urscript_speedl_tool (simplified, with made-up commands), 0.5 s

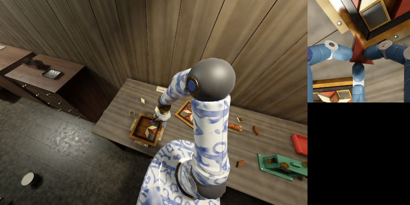R 63 710 317, 1 100 0, -16 0 99, 19, tips 0 -18 131, 15 8 133, -15 8 132. Base. Camera 1583, 0 83 56, 100 0 0

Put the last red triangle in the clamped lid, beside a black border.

speedl(in_tool([0.277, 0.014, 0.032, -0.02, 0.02, -0.01]), a=5)
rq_move(227)
set_thumb([0.000, 0.000, 0.000])
set_index([0.000, 0.000, 0.000])
set_middle([0.000, 0.000, 0.000])
set_base([0.000, 0.000, 0.000])
